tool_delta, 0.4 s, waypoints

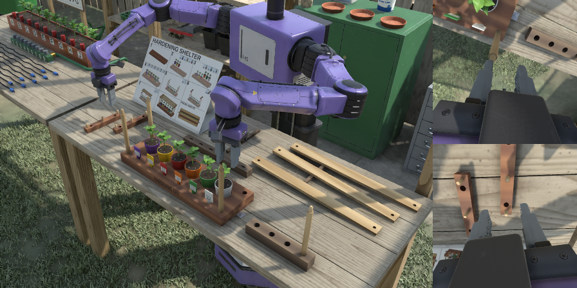R -450 904 1571, 1 100 0, -83 1 55, 46. L 27 756 978, 0 100 -1, 85 0 -53, 36. Base. Camera 1008, 0 58 81, 100 1 0

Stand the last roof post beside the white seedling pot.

R530511518499501524500 L486661499499500464500 B500500500
